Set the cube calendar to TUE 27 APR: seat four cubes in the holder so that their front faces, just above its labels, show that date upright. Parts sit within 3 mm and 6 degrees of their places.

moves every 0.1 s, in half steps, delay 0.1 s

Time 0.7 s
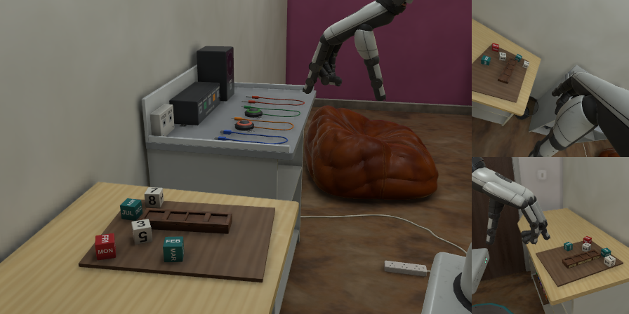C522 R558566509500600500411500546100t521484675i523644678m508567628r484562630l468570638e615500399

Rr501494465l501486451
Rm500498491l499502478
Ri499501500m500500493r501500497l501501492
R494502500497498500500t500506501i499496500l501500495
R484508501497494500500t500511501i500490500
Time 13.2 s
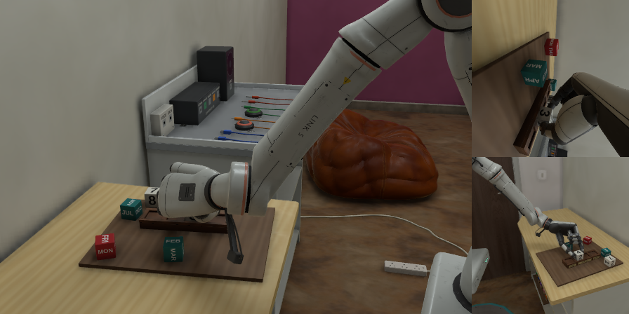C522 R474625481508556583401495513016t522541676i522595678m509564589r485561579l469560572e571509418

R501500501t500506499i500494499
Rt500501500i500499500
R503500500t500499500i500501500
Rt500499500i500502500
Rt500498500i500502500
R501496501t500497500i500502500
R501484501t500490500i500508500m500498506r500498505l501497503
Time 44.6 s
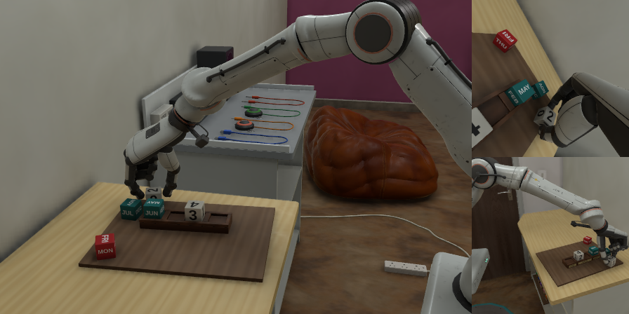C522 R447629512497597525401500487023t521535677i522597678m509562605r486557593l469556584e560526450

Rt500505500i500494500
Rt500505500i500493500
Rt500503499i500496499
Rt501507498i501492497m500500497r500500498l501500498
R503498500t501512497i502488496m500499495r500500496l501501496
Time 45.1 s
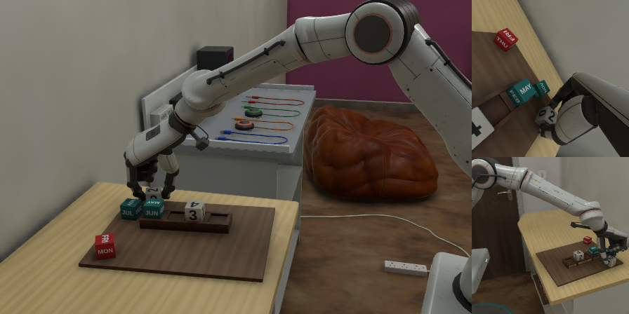C522 R447630512497597526401500487018t521538677i521593679m509562605r486557593l469556584e559526450

R503492500t501514497i502488497
R503478500i501488497m500500495r500500496l501501496
R501464499501498499500m500500495r500500496l501501497
R503454497501496499500r500500496l501501497
R509456492499490499500m500500496r499501496l500501497
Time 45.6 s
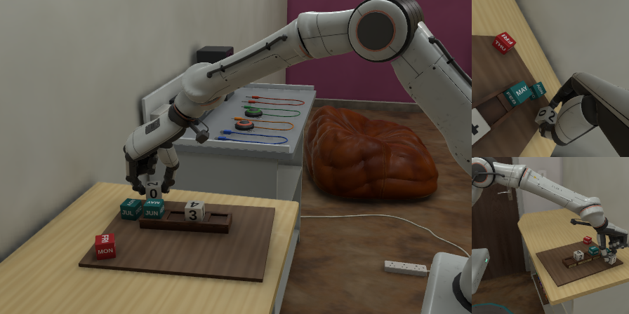C522 R447623512497596526401501485016t521539677i521592678m509561597r486557586l470557578e561524449

R513460488497482500500m500500496r499501496l500500497
R516470482499472499500m500500496r499501496l500500497
R519482480497466497500m500500496r500501496l500501497
R521488478496462496500
R525488480497462494500m500502498r500502498l500501498
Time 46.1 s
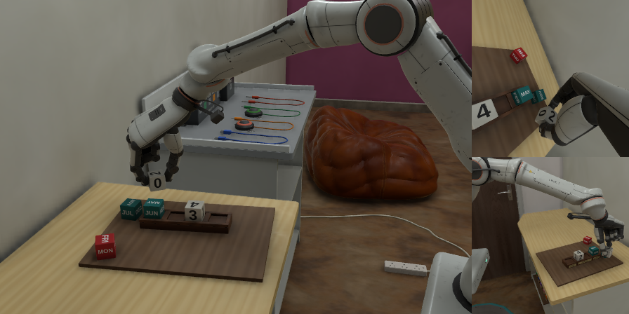C522 R451616507492597523408502460017t521539677i521592678m509562591r486559581l469559573e564523450

R528490483499462496500
R529492487500460497500
R529494487500462497500m500501499r499502499
R526496487501462499500
R523494484500462500500
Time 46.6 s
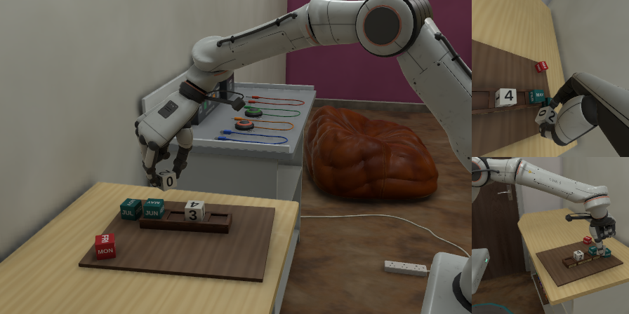C522 R458614503486597522428505430018t521539677i521592678m509564589r485561579l469559572e564524452

R521494481500460500500
R521490478499460501500
R521488476497462500500
R522488474496462498500
R521492473496460498500
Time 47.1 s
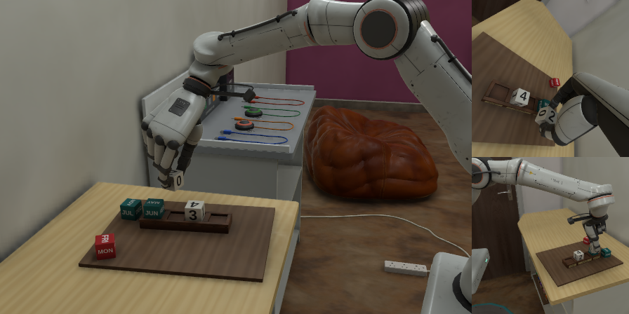C522 R463611497478596515458505409018t521539677i521592678m509564589r485561579l469559572e563526454

R518502470496462498500
R514512465496466498500
R509528465494474500500
R503542470494482503500
R498544480496490501500
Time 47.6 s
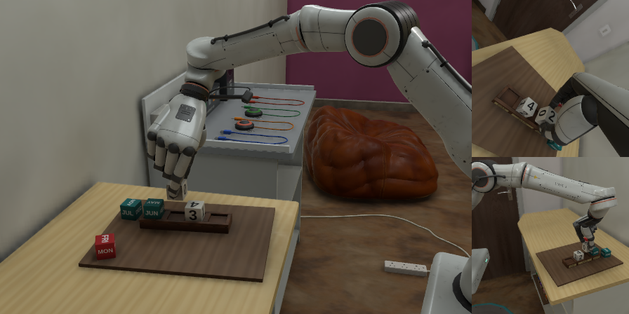C522 R465615489475597506483502401018t521539677i521592678m509564589r485561579l469559572e561528455

R499534490
R503520497
hold
hold
hold
hold
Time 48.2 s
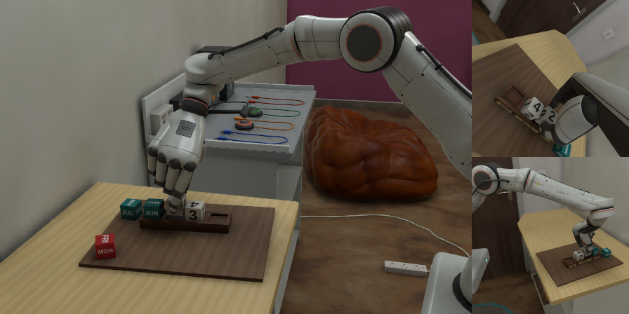C522 R465622487475597504486500401018t521539677i521592678m509564589r485561579l469559572e559531456

hold
R500498500
hold
hold
R501498499
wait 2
R501502499
R502506496
R502508496
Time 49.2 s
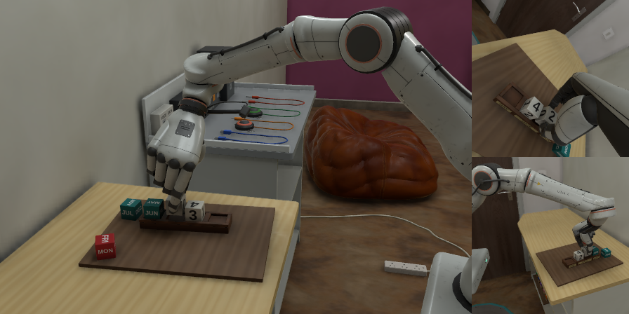C522 R465622487475597504486500401018t521539677i521592678m509564589r485561579l469559572e558531456

R501508499
R503508500
R503508500
R503504500
R501502499
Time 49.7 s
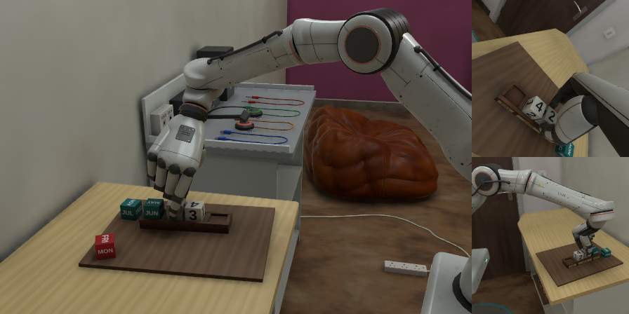C522 R465625487475597504486500401018t521539677i521592678m509564589r485561579l469559572e558532456

R501500499
hold
hold
R500500500t500510498i501491498
R500502500t500503499i501497499
Rt500499500i500501500
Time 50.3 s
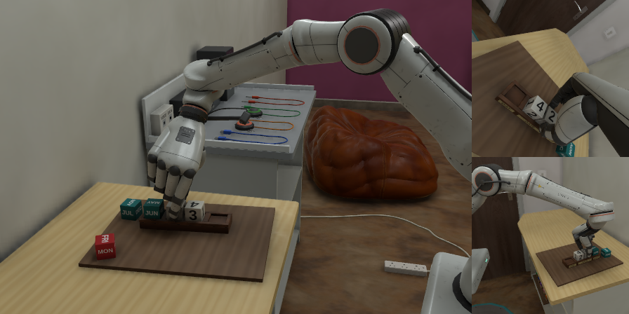C522 R465626487475597504486500401018t521539677i521592678m509564589r485561579l469559572e558532456

Rt500498500i500501500
R503498500t500498500i500502500
R503496500t500498500i500502500
R503486500t500495500i500506500m500499502r500499502l500499502
R501472499t500490500i500511500m500499508
R500458497500502500500t500490500i500511500m500497511r500497508l501497507
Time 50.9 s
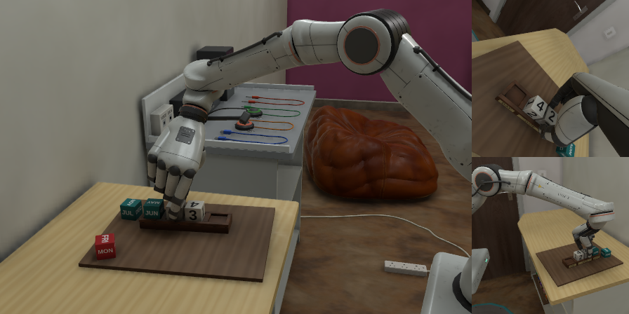C522 R465624487475597504486500401026t521534677i521598678m509563590r485560580l468559573e558531456

R497454494499506499500m500498511r500498505l501499504
R491456490499512499500t500498500m499500508r501496506l501498508
R482464484497518497500r501497505l501499506
R474478478496524493500m500501503
R470492473495530491500r500500503l501500502
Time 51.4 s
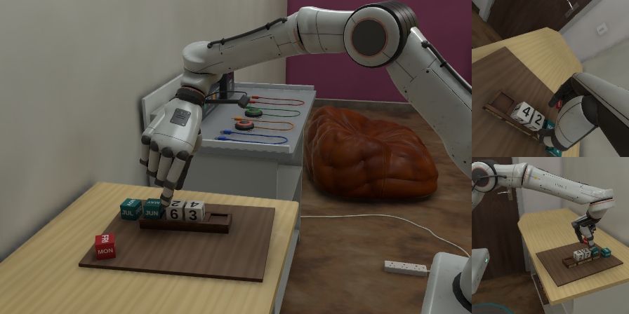C522 R462614484477597505475499403038t521526677i521608678m509562604r487555590l469555583e560528453

R466500471496534493500m500500501r499501502
R465500470496534493500
R465500467496536493500r500501502l500500501
R466500469497536494500r500501502
R466500471496536496500
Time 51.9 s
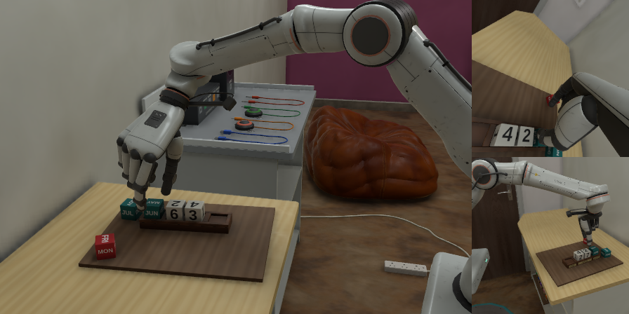C522 R453614477487599506448499415037t521526677i521608678m509562605r486556592l470556584e558527449

R466500471496534496500
R465502470496534496500
R465502470497536497500
R466502471497536497500
R465500470497536497500
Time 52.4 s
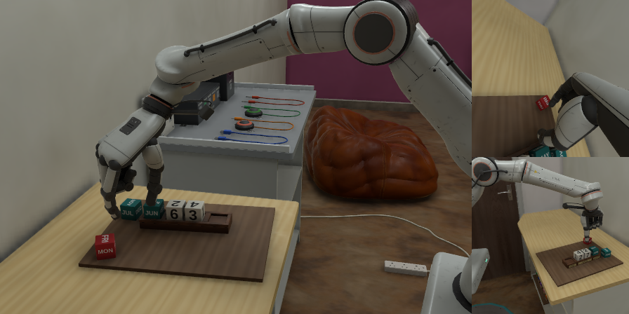C522 R443615468496600505421500439037t521526677i521608678m509562605r486557594l470556585e557524442

R465502470497536497500
R465502470497536500500
R469502474497532500500
R474502478499528501500
R480506481499522501500
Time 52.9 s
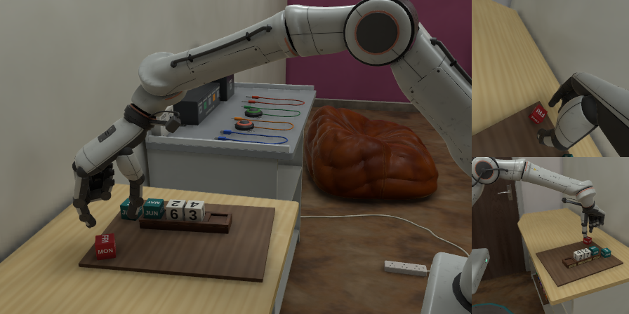C522 R434616461501600502406501465037t521526677i521608678m509562605r486557594l470556585e555524437

R488510487499514501500
R495512494500508503500
R500512500
hold
hold
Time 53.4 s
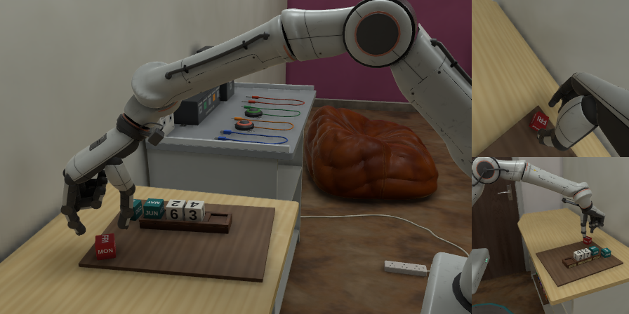C522 R430619458500600501403500478037t521526677i521608678m509562605r486557594l470556585e554524435

R503498500
hold
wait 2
R503510500t500506500i500495500
R503524500
R501536501t500506500i500495500
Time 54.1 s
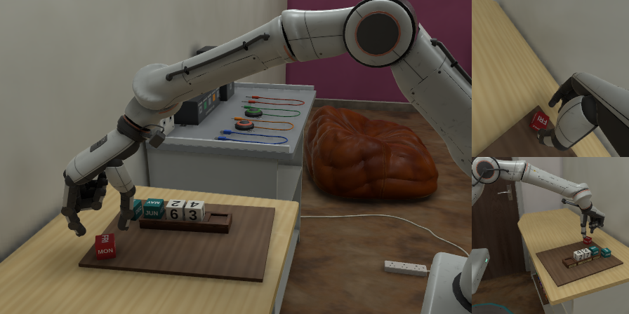C522 R430621458500600501403500477034t521528677i521605678m509562605r486557594l470556585e553525435

R501536501t500505500i500495500
R503530500t500504500i500495500
R503518500500500500500t501504500i500495500
R503508500t500504500i499494500
Rt500505500i499494500
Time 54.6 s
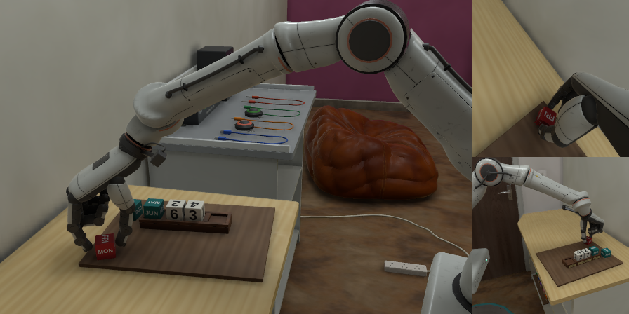C522 R430629458500600501403500477024t521535677i522599678m509562605r486557594l470556585e552527436

Rt500505500i500494500
Rt500505500i500493500
Rt500502499i500496499
Rt501507498i501492498m500500497r500501497l501500497
R503496500t501512496i502488496m500500495r500500496l501501496
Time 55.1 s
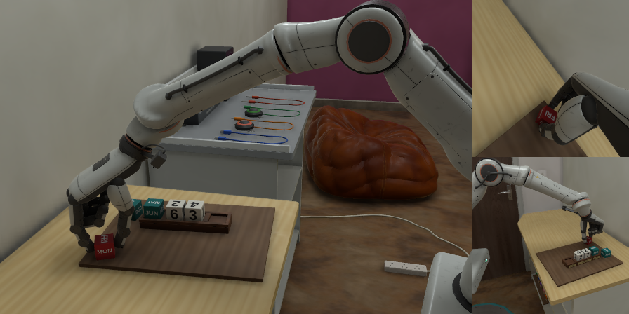C522 R430629458500600501403500477018t521538677i521593678m509562605r486557593l470556584e552527436

R503484500t501514497i502488497r500500496
R503472500t501514497i502487497m500500495r500500496l501501496
R504458502499502501500m500500496r500500496
R508452503497506503500m500500496r500500496l501501497
R517458509495512507500t501513497m500500496r500501496l500501497
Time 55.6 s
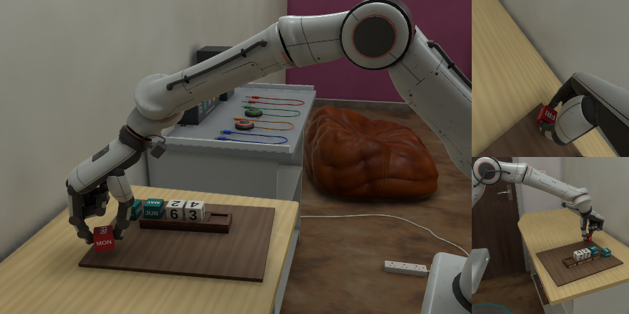C522 R431623458499600500402499479016t521540676i522593678m509562597r486557587l470557579e553525436

R526470511495518510500m500500496r500501496l500501497
R536482516494526514500m500500496r500501496l500501497
R542490516494532514500m500500496r499501496l500501497
R547496519495534513500
R546494518498536513500m500501497r499502498l500501498
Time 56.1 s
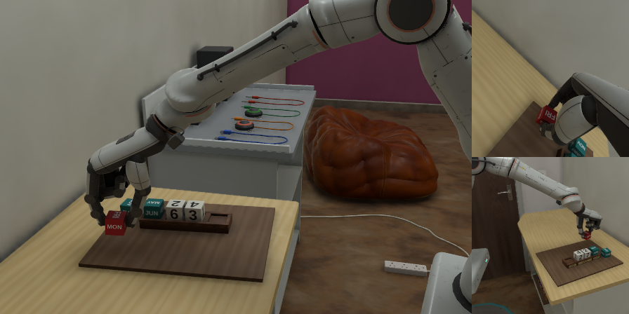C522 R440617462486599496401486505016t521540676i522593678m509562591r486558581l469559574e567513432

R546494515498536513500
R545494513499536511500
R545494513500536508500m500501500r500502499
R542494511500536508500
R539498510498536507500
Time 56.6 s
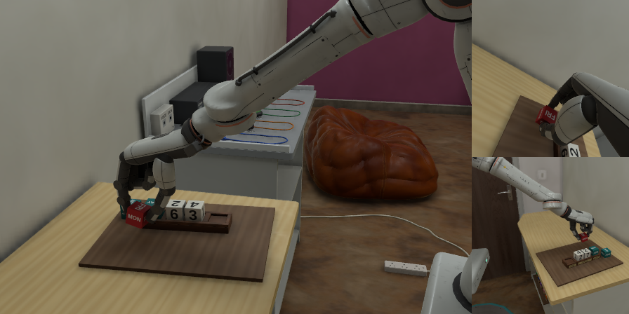C522 R450615466476597500409477536017t521540676i522593678m509564589r486561580l469560572e577507427

R539502510498536504500
R542504513499538501500
R540500512497538500500
R539498510496538498500
R539492510496538498500
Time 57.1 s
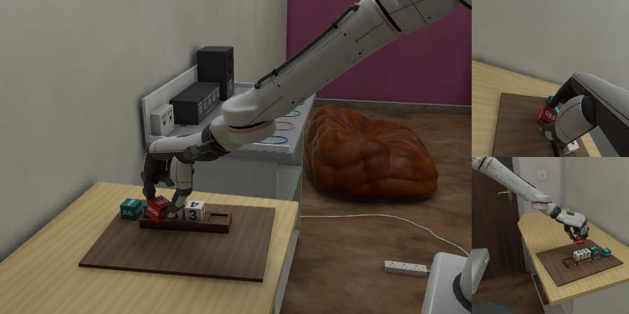C522 R461615470473596507432476569017t521540676i522593678m509564589r486561579l469560572e586503421

R540486512497538497500
R542482513496538496500
R540480515495538494500
R540480515495536494500
R540482518493536493500
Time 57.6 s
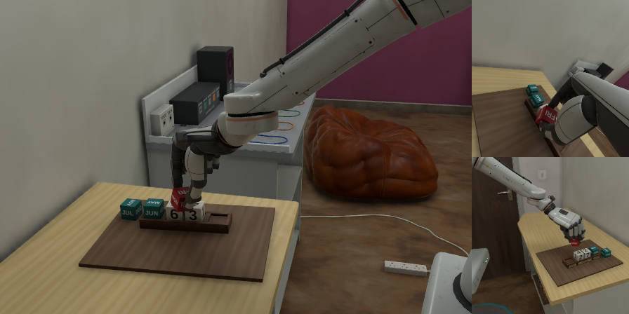C522 R473611474479597512460481590017t521540676i522593678m509564589r486561579l469560572e590502418

R539484519493536493500
R533490521493536490500
R530500521492536488500
R526508522489536488500
R522514524486534488500
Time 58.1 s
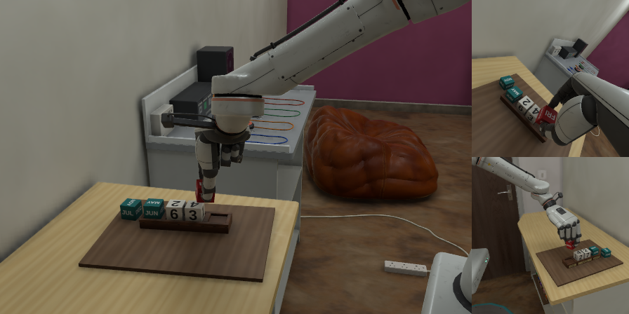C522 R484610480491599509492491599017t521540676i522593678m509564589r486561579l469560572e586503419

R515520522488530489500
R512524519489526491500
R509530513492520491500
R507536507495514494500
R503532503t502513497i501487496
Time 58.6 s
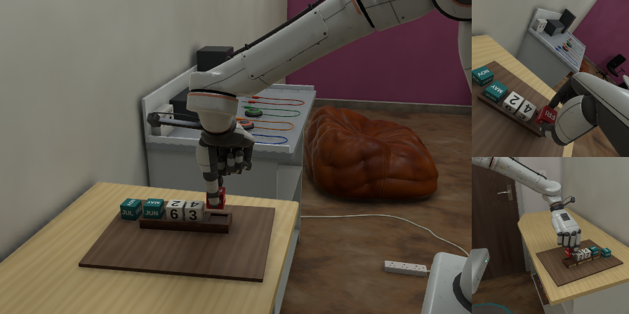C522 R487617483500600500513500599017t521540676i522593678m509564589r486561579l469560572e578506423

R503522500
R503510500
hold
hold
hold
R503502500500498500500
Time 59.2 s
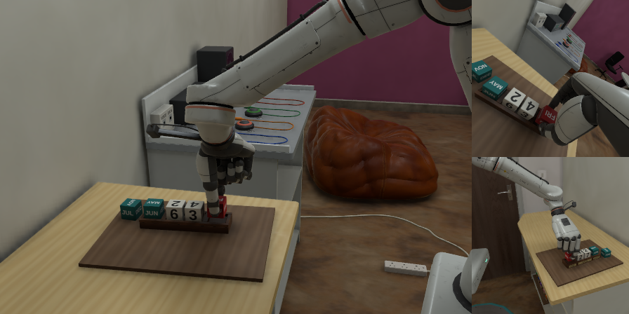C522 R487621484500600500514500599017t522540676i521593678m509564589r486561579l469560572e575508424

R503506500500496500500
R503510500
R503508500
R503508500
R503506500
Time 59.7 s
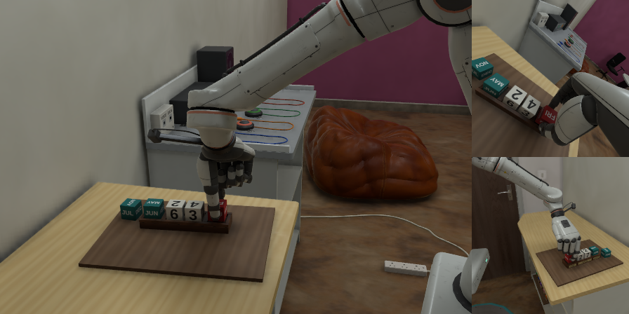C522 R487624484500600500513500599017t522540676i521593678m509564589r486561579l469560572e574508424

R503506500
hold
R503500500
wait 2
R501500499t500506499i501493499
R501502499t500499500i500499500
Ri500501500
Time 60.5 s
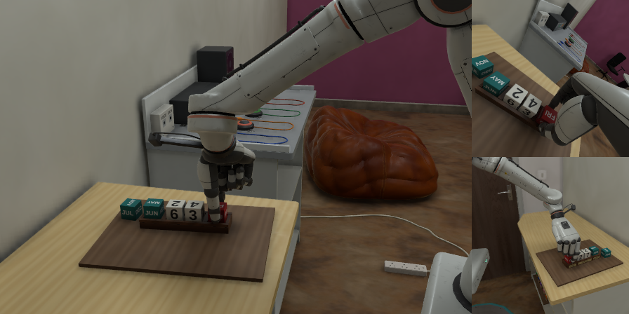C522 R487625484500600500513500599018t522539677i521593678m509564589r486561579l469560572e573509424

Rt500498500i500501500
R503500500t500498500i500502500
R503496500t500497500i500503500
R503484500t500492500i500509500m500497504r500498505l501497503
R503468500t500489500i500511500m500499508l500498504
R506448497m500499508r500497510l501497508
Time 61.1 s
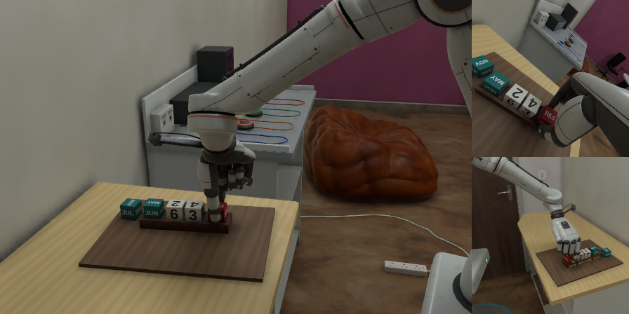C522 R488625484500600500513500599025t522534677i521598678m509563590r486561580l469559573e574508424

R513436494m500500509r500499506l500499505
R528430486m500500508r500500505
R539432478m500500506r500500503l501500502
R547438474m500500504r500499504l501500502
R548452475r500500503l501500502
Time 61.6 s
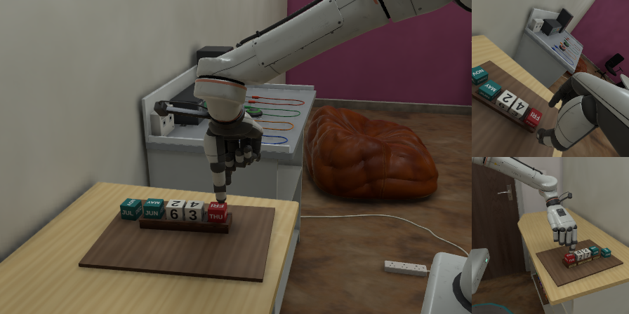C522 R493608481500600500513500599037t522525677i521607678m509562604r486558590l469556580e585503421

R538466482r500499502l500500503
R523480490
R512492495
Rl501499501
hold
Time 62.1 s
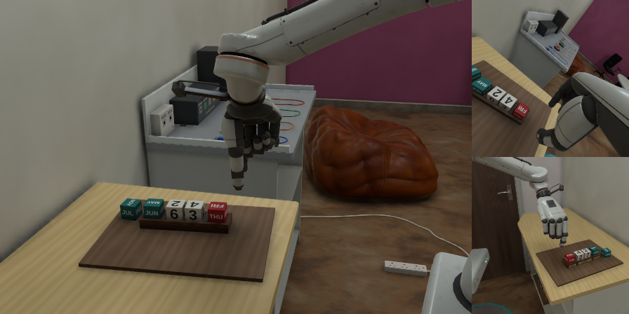C522 R501600476500600500513500599037t522525677i521607678m509562605r486557594l469556584e595501417

hold
hold
hold
hold
hold
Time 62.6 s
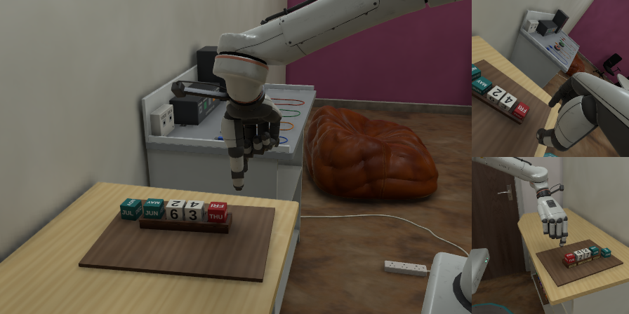C522 R501600476500600500513500599037t522525677i521607678m509562605r486557594l470555585e595501417

hold
hold
hold
hold
hold
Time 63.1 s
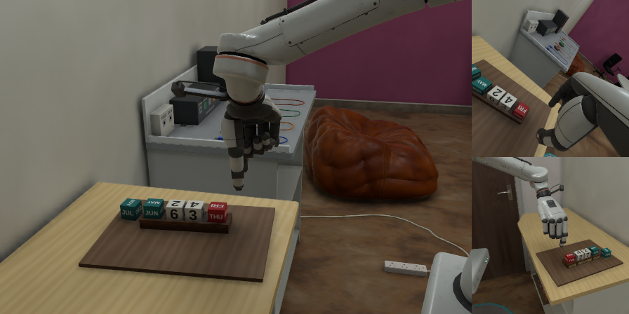C522 R501600476500600500513500599037t522525677i521607678m509562605r486557594l470555585e595501417

done
